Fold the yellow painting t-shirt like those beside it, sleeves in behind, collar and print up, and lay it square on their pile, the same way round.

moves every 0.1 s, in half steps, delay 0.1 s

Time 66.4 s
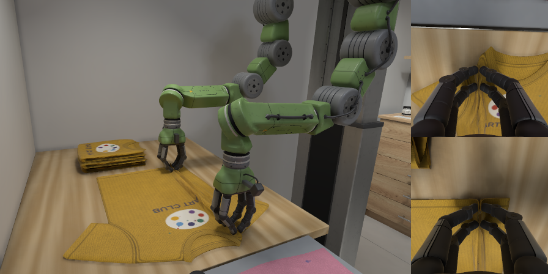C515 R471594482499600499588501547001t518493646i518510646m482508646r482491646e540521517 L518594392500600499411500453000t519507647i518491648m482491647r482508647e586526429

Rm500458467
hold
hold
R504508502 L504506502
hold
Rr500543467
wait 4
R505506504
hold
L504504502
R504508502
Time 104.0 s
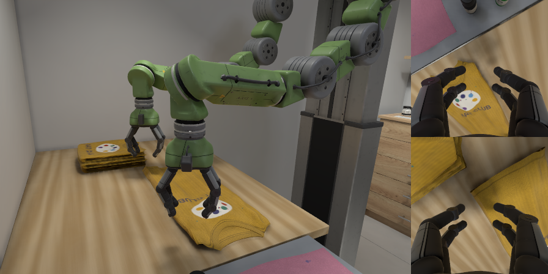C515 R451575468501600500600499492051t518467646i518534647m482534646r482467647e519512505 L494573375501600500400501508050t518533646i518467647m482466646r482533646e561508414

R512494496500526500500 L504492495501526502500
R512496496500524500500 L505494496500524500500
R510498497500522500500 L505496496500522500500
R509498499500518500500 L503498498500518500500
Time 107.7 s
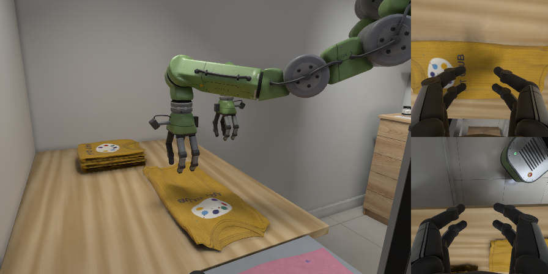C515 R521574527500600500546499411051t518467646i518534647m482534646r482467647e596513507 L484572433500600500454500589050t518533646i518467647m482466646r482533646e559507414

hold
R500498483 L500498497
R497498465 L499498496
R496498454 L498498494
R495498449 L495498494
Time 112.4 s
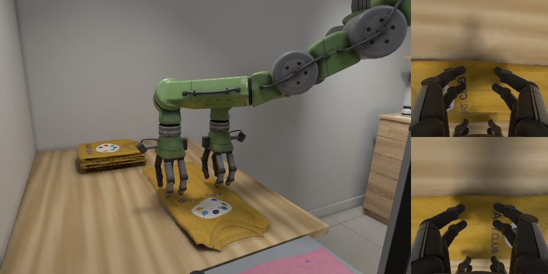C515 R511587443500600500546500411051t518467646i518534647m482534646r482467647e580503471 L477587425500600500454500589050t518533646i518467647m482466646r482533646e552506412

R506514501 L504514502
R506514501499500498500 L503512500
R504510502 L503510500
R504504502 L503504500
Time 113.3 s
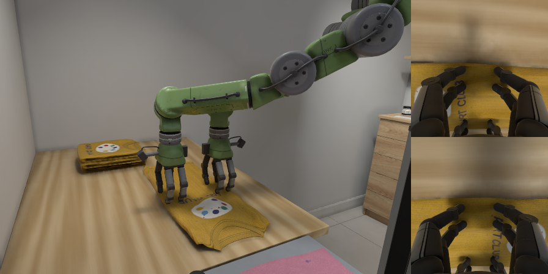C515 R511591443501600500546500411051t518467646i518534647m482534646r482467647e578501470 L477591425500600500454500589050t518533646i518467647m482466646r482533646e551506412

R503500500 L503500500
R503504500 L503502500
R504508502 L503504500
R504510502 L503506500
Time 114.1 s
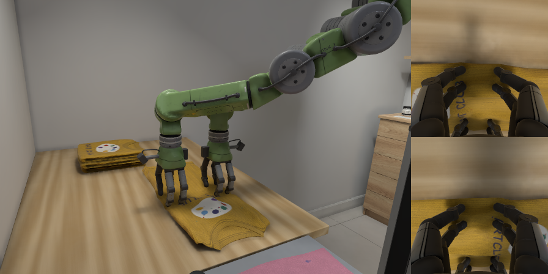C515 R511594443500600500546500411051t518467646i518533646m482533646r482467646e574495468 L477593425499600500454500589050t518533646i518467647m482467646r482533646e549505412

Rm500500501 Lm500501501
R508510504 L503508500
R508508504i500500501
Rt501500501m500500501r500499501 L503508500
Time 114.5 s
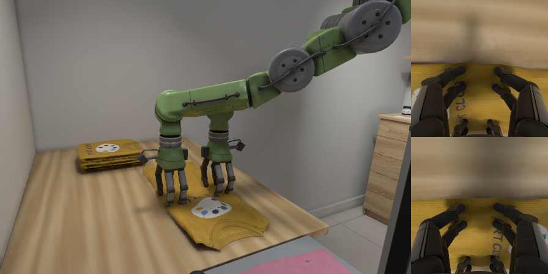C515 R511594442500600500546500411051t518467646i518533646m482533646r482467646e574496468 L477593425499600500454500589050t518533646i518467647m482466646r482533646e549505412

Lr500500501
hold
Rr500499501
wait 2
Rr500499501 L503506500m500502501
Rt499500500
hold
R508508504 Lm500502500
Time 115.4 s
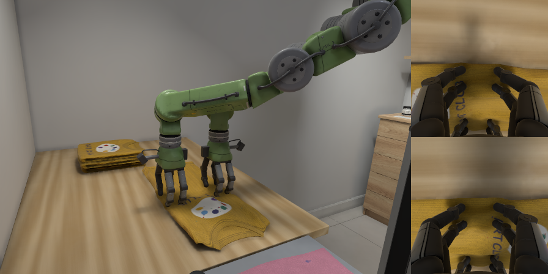C515 R511594442500600500546500411050t518467647i518533647m482533647r482467647e574496469 L477593426500600500454500589050t518533646i518467647m482466647r482533647e548504412

L503508500t500500501r500501500
hold
Lm500502500
Rr500498501
hold
Lt500501500i500499500
Rm500501500 Lt500501499
Rt500504500i500496500m500496500r500504500 Lt500495499i500504500m500505500r500497500
Rt500506500i500495500m500495500r500505500 Li500505500r500495500
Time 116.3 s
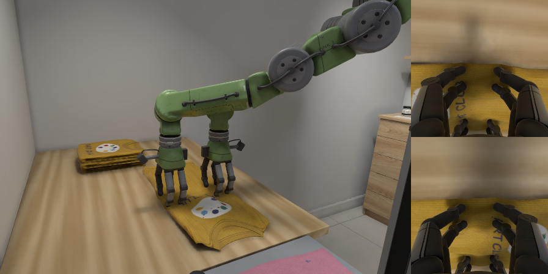C515 R511594442500600500546500411050t518468647i518533647m482533647r482468647e575497469 L477593426500600500454500589049t518532647i518467647m482467647r482533646e548504412

R508510504i500495500r500506500
Rt500506500i500495500m500495500 Lt500495500i500505500m500505500r500495500
Rt500506500i500495500m500494500r500505500 L504508499i500505500m500505500r500495500
Rt500506500i500495500r500505500 Lt500495500i500505500m500505500
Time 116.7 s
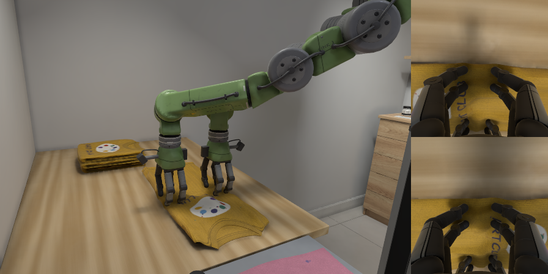C515 R510594442500600500546500411038t518474647i518528647m482528647r482472647e574496469 L477593426499600500454500589038t518526646i518472647m482471646r482528646e548504412

Rt500506500i500495500m500494500r500505500 Lt500495500i500505500m500505500r500495500
Rt500506500i500495500m500495500r500505500 Lt500495500i500505500
Rt500506500i500495500m500495500r500505500 Lt500495500i500505500m500504500r500496500
Rt500506500i500495500m500495500r500505500 Lt500495500i500505500m500504500r500496500
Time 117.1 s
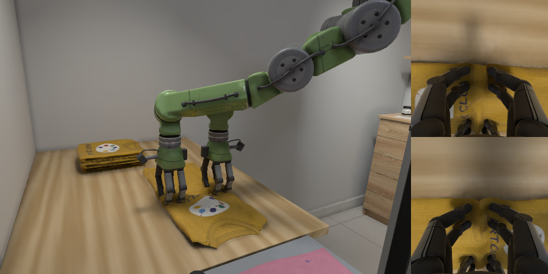C515 R510594442500600500546500411028t518480647i518524647m482524647r482476646e574496469 L477594425499600500454500589029t518522647i518477647m482474646r482525646e548504412

Rt500506500i500495500m500495500r500505500 Lt500495500i500505500m500504500r500496500
Rt500506500i500495500m500495500r500505500 Lt500495500i500505500m500504500r500496500
Rt500506499i500495500m500495500r500504500 Lt500495500i500505500m500504501r500496501
Rt500506499i500495500m500495500r500504500 Lt500495500i500505500m500504501r500496501
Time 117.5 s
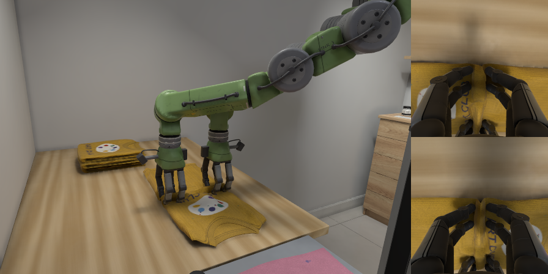C515 R510594442500600500546500411017t518487647i518519646m482519647r482482646e574496469 L477594425499600500454500589019t518516647i518481647m482477646r482521646e549505412

Rt500505500i500495500m500495500r500504500 Lt500495500i500505500m500504501r500496501
Rt500504500i500495500m500495500r500504500 Lt500494500i500506500m500505500r500495500
Rt500505500i500495500m500495500r500504500 Lt500494500i500506500m500506500r500494500
Rt500505500i500495500m500495500r500504501 Lt500494500i500506500m500506500r500494500
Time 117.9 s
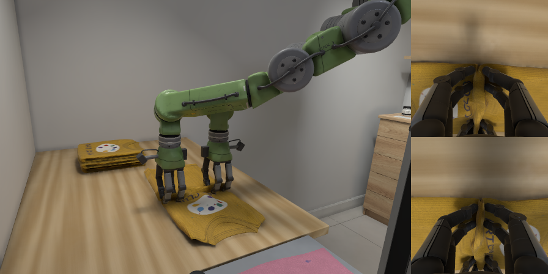C515 R510594442500600500546500411008t518492647i518516647m482514647r482486646e574496469 L477593425499600500454500589009t518510647i518486647m482481647r482516647e549505412

Rt500501500i500495500m500495500 Lt500494499i500507499m500505500r500494500
Ri500499499m500494499r500504500 Lt500493499i500507499m500506500r500494500
Ri500499499m500494499r500506499 Lt500493499i500508499m500506500r500494500
Rm500493499 Lt500498499i500503499m500506500r500494500
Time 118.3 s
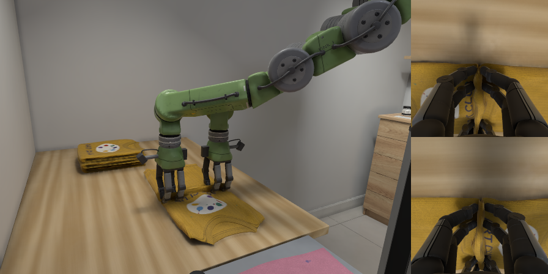C515 R510594442500600500546500411008t518492647i518516647m482512647r482488647e574496469 L477593425499600500454499589003t518507648i518488648m482485647r482511647e549505412

Rt500503499i500497499m500496499r500503499 Lm500507499r500493499
Rt500515493i500478491m500478489r500521490 Lm500502499r500493499
Rt500526484i500463479m500463476r500536477 Lm500502499r500495499
Rt501532478i500456469m500456466r500543467 Lt500488495i500517493m500516494r500485493
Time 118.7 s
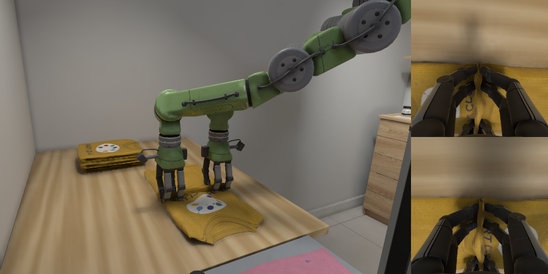C515 R510594442500600499546500411005t518493647i518514646m482511647r482490646e574496469 L477593426499600500454499589004t518508647i518488648m482486647r482508648e549504412

Rm500456467 Lt500477487i500533481m500533482r500469481
Ri500457470m500457468r500542469 Lt500467477i500545466m500545468r500458466
Li500545465m500544467r500457465
R511510505 Li500545466m500544468
Lr500458466
hold
hold
hold
L506510498
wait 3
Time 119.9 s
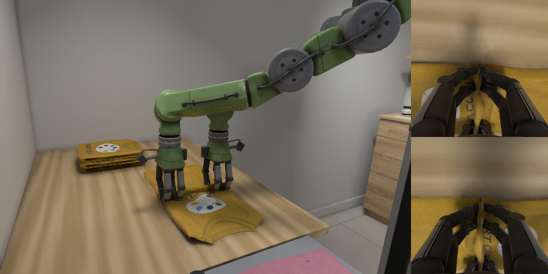C515 R510594442500600499546500411004t518494646i518514646m482510646r482491646e574496469 L477593426499600500454499589001t518506647i518489647m482489646r482507646e548504412

hold
L507508500
hold
hold
hold
L506510498
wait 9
R509502506 L506502498
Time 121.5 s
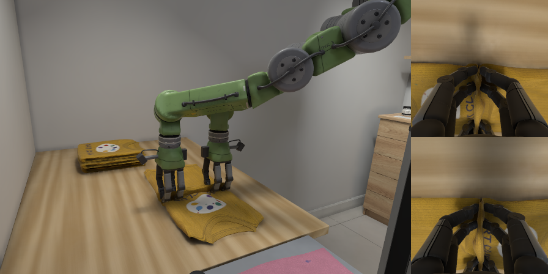C515 R510594442500600499546500411004t518494646i518514646m482510646r482491646e574496469 L477594426499600500454499589001t518506647i518489647m482489646r482507646e548504412

R510494507 L508496497500502497500
R507488507502500499500 L506488498
R506480505 L506480501499500498500
R507474503 L506474501
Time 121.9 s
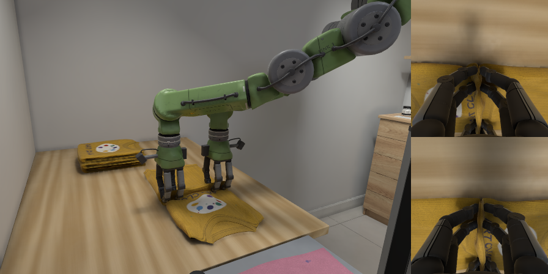C515 R511592443501600500547500411004t518494646i518513646m482510646r482491646e578501470 L477592425501600500454500589001t518506647i518489647m482489646r482507646e550505412

R507474503 L506472501
R504472502 L504472502
R504470502 L501470502
R504470502 L501470502
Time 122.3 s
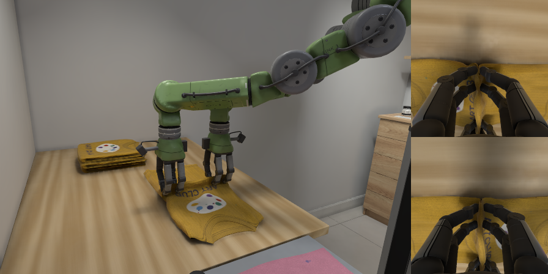C515 R511586443500600500546500411004t518494646i518513646m482510646r482491646e581503471 L477586425500600500454500589001t518506647i518489647m482489646r482507646e551505412

R501470502 L503470500
R502468503 L503468500
R504468502 L503466500
R504466502 L504466502
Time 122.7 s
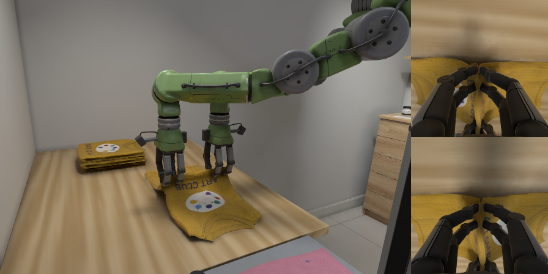C515 R511580444500600500546500411004t518494646i518513646m482510646r482491646e582504472 L477580425501600500454500589001t518506647i518489647m482489646r482507646e552505412

R504464502 L502464503
R502464503 L501464502
R501464502 L503464500
R501464502498502501500 L503462500500500497500
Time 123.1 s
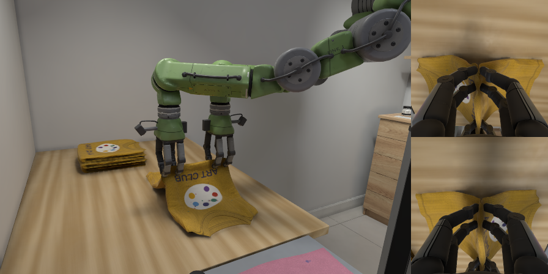C515 R511572444500600500546500411004t518494646i518513646m482510646r482491646e583504472 L477572426501600500454500589001t518506647i518489647m482489646r482507646e553504411

R502462503 L502462503
R504462502 L502462503
R502462503 L502462503
R501462502 L501460502502500499500
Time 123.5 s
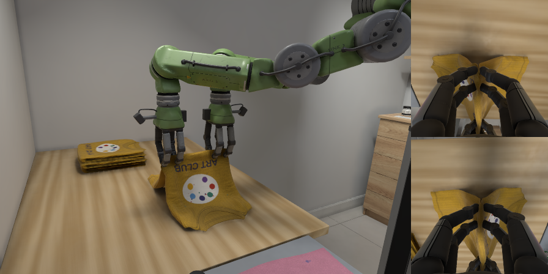C515 R511565444500600499546500411004t518494646i518513646m482510646r482491646e583503473 L477564426502600500454500589001t518506647i518489647m482489646r482507646e552501412

R502462503501500502500 L501460502
R502462503 L502460503
R502462503498498501500 L502460503
R501460504 L504462502499498498500
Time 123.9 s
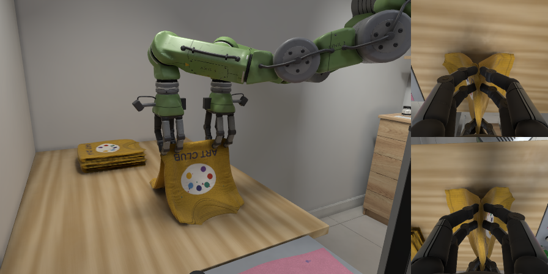C515 R510557444499600499547500411004t518494646i518513646m482510646r482491646e583501473 L476556426502600501454500589001t518506647i518489647m482489646r482507646e552498412

R502460506500498500500 L503462500500496497500
R500462507500498500500 L502460503
R499464506498496501500 L501462502500498500500
R500464507 L502462503500496500500
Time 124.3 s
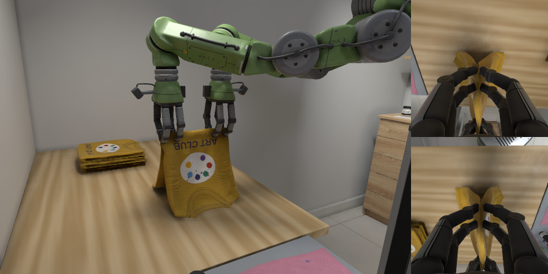C515 R510549445498600499548500413004t518494646i518513646m482510646r482491646e583499473 L476549426503600501452500588001t518506647i518489647m482489646r482507646e551495412

R500464507500498500500 L504464502
R500464507500496500500 L504464502500496497500
R500466507500496500500 L501466502500496497500
R499468508501496502500 L501466502500494500500
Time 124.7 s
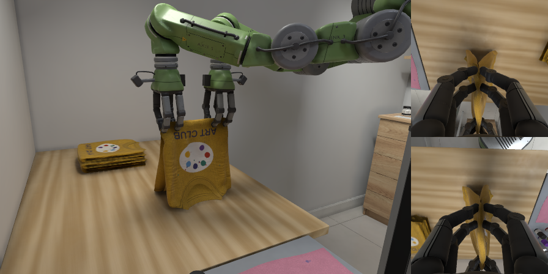C515 R509542446498600498551500414004t518494646i518513646m482510646r482491646e582496474 L476541427504600502449500586001t518506647i518489647m482489646r482507646e549491412

R499468508500494500500 L504468502498494501500
R499468508500494500500 L504470502500494500500
R500470510500494500500 L504470502500494500500
R498472511500492500500 L504470502500492500500
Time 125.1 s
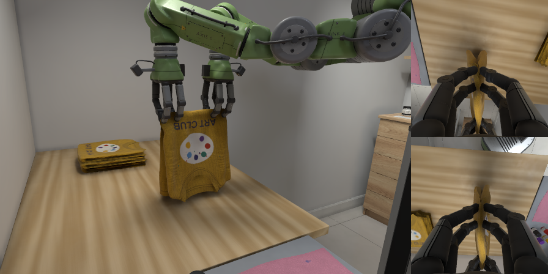C515 R508535448498600498554500416004t519494646i518513646m482510646r482491646e581492474 L476535427503600502446500584001t518506647i518489647m482489646r482507646e549488412

R498474511500492500500 L504472502500492500500
R497476510500492500500 L503476500500492500500
R497476510500494500500t500530479 L504476502500492500500
R497478510500494500500 L504478502500494500500
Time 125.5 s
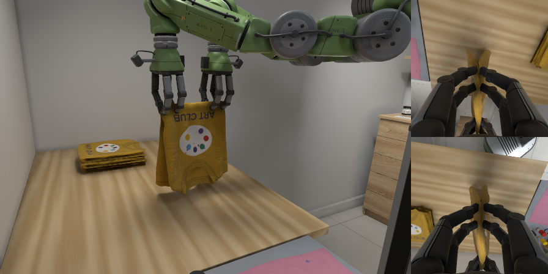C515 R507530450498600498559500419004t519494646i518513646m482510646r482491646e579489475 L476530427503600502441500581001t518506647i518489647m482489646r482507646e549485412

R499480508500492500500 L504480502500494500500
R500482510500492500500 L504480502500494500500
R499484508 L504484502500494500500
R501488504500498500500 L504490502
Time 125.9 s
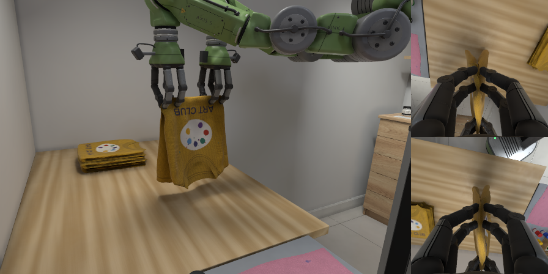C515 R506527451498600498563500422004t519494646i518513646m482510646r482491646e578486475 L476527427503600502437500578001t518506647i518489647m482489646r482507646e548483412

hold
R504498502
hold
hold
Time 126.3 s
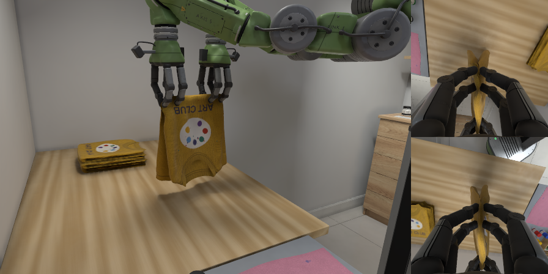C515 R506526452499600498563500422004t519494646i518513646m482510646r482491646e578485475 L476526427503600502437500578001t518506647i518489647m482489646r482507646e548483412

hold
hold
hold
hold
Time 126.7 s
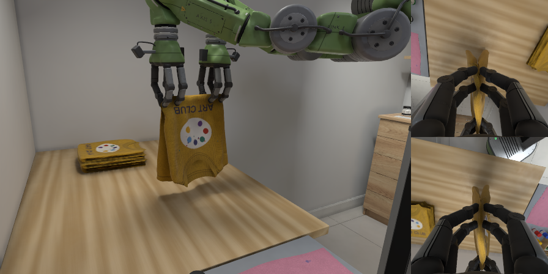C515 R506526452499600498563500422004t519494646i518513646m482510646r482491646e578485475 L476526427503600502437500578001t518506647i518489647m482489646r482507646e548483412

L504496499500498500500
hold
hold
L504498502
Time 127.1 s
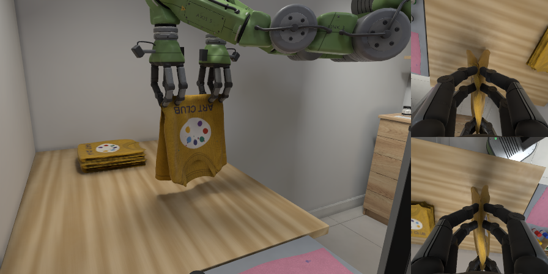C515 R506526452499600498563500422004t519494646i518513646m482510646r482491646e578485475 L476526427503600502437500577001t518506647i518489647m482489646r482507646e548483412

hold
hold
hold
hold
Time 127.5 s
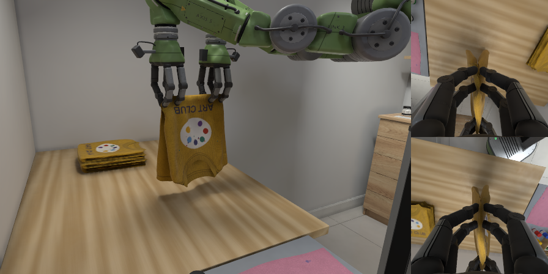C515 R506526452499600498563500422004t519494646i518513646m482510646r482491646e578485475 L476526427503600502437500577001t518506647i518489647m482489646r482507646e548483412

hold
hold
hold
hold
hold
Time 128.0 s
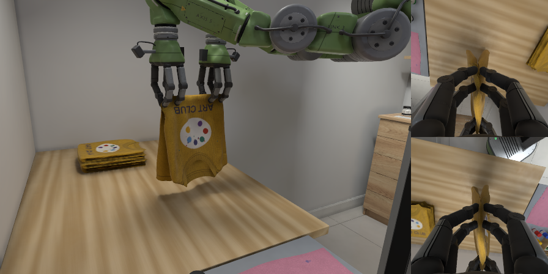C515 R506526452499600498563500422004t519494646i518513646m482510646r482491646e578485475 L476526427503600503437500577001t518506647i518489647m482489646r482507646e548483412

hold
R510498507500496503500 L512498506498498501500
R516496515501492504500 L523498511500494503500
R522498521501492504500 L531498515501492502500
R526496523501492502500 L531496515501492502500
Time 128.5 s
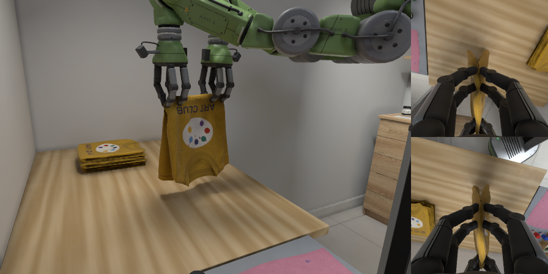C515 R508526454496600498566501425004t519494646i518513646m482510646r482491646e581487477 L479526429502600503434499575001t518506647i518489647m482489646r482507646e552485413

R526498526503492500500 L532496517500492500500
R524500527503492500500 L534498517500492500500
R526500526501492502500 L536498519501492502500
R529498526501490502500 L537498520501490502500
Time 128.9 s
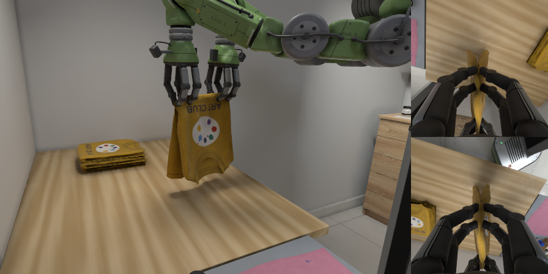C515 R513526459495600499570503429004t519494646i518513646m482510646r482491646e586489480 L486526432501600503430498571001t518506647i518489647m482489646r482507646e557488413

R531498529503490500500 L540498521501490502500
R532498531503490500500 L544498520501490502500
R533498533503490500500 L544498520501490502500
R535498531503488500500 L545498522501488502500
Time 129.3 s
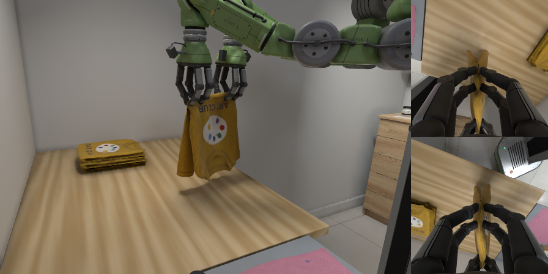C515 R518526465494600500575504434004t519494646i518513646m482510646r482491646e591491482 L493526436499600504425496566001t517506647i518490647m482489646r482507646e563490414

R535498531503488500500 L546498523501488502500m500543469
R535500531503488500500 L546498523501488502500
R536498533501488502500 L548498522501488502500
R538498532501488502500 L551498523501488502500
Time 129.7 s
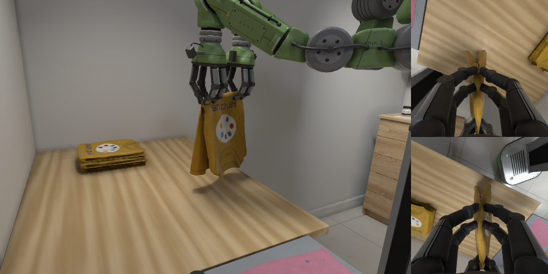C515 R526526472493600501581506441003t520494646i518513646m482510646r482491646e601492487 L503526441496600505419494559001t517506647i518490647m482489646r482507646e573494414

R538498532503488500500 L552498521501488502500
R538500532504488502500e539494514 L554498523501488502500
R538500529504486502500e541498512 L552498521501488502500
R540500528503486500500e538508512 L554498520501488502500
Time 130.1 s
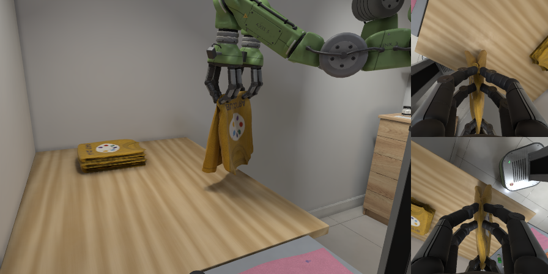C515 R533526478492600502585508448003t520494646i518513646m482510646r482491646e607492489 L513526446494600505415492552001t517506647i518490647m482489646r482507646e579496414

R538500529503488500500i500458471e535516511 L554500520501488502500
R538498529501488502500e535516511 L554498520501488502500
R540498528502488503500e537518510 L554500520501486502500e542492490
R540498528504486502500e536514509 L554500520501486502500e539494489
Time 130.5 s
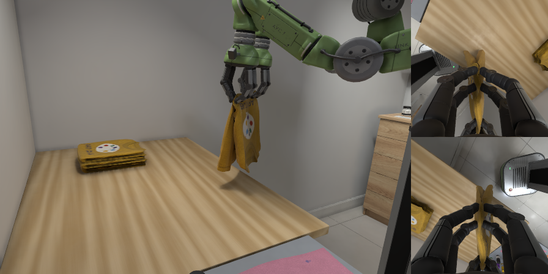C515 R542526486489599503589511457003t520495646i518513645m482510646r482491646e618496492 L525526451491599505410490543001t517506647i518490647m482489646r482507646e590497412

R540500525503486500500e535512507 L554498520501488502500e535500490
R538500525503488500500e533510508 L553498519501488502500
R536498526501488502500 L551498520500488503500
R536498526501488502500 L551500520501488502500
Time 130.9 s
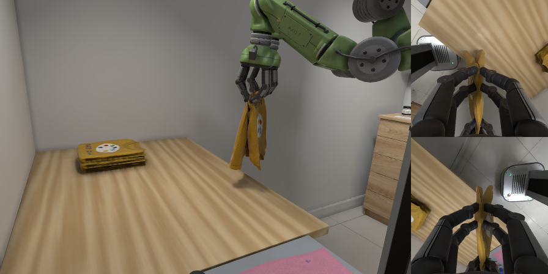C515 R549526491487599503593513465003t520495646i518513645m482510646r482491646e626499494 L536525455489599505407488535000t517506647i518490647m482489646r482507646e598498410

R536500523501488502500 L551500520501488502500
R535500521504488502500 L550500518501488502500
R535500521504490502500 L547498518500490503500
R532498521501490502500 L544498517500490503500
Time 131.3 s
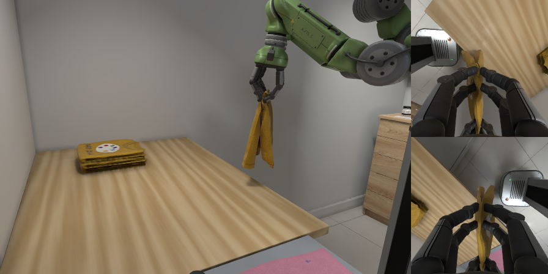C515 R557526496485599503595515473003t520495646i518513645m482510646r482491646e634499495 L546525459486599504405486527000t517506647i518490647m482489646r482507646e602500408

R531500519501490502500 L543498516501490502500
R530500518501490502500 L543500516500490500500
R529500516501490502500 L541500515500492500500
R527498517501490502500 L538500515501492502500
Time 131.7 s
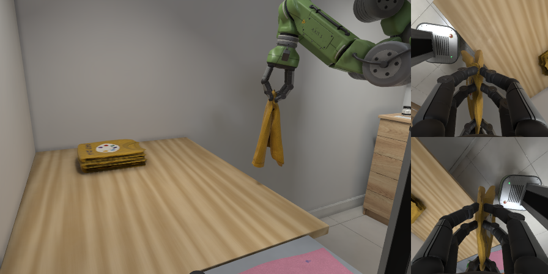C515 R562526500484599502596516479003t520495646i518513645m482510646r482491646e639500495 L554525463485599503403485521000t517506647i518490647m482489646r482507646e604500407

R525498514501492502500 L534498513501492502500
R522498514503492500500 L533498511500492500500
R521500512503492500500e510514497 L530500511500492500500e503492498
R517500510 L526500508501494502500e506494495
